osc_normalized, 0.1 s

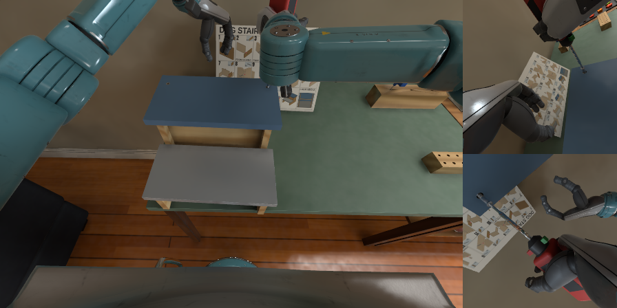R 625 -131 1190, 71 -70 -6, 70 71 0, 0, tips 16 23 126, 20 41 105, 5 34 93. L 653 48 1096, 1 0 -100, -70 72 0, 40, tips 15 -19 124, 21 -74 125, 4 -75 125. Base. Camera 130 1 1370, 56 1 -83, 2 -100 0

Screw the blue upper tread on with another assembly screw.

[0.000, 0.000, 0.000, 0.000, 0.000, 0.000, 1.00, 0.000, 0.000, 0.000, 0.000, 0.000, 0.000, 0.000, 0.000, 0.000, 0.000, 0.000, 0.000, 0.000, 0.000, 0.000, 0.16, 0.000, 0.000, 0.000, 0.000, 0.000, 0.000, 0.000, 0.000, 0.000, 0.000, 0.000, 0.000]
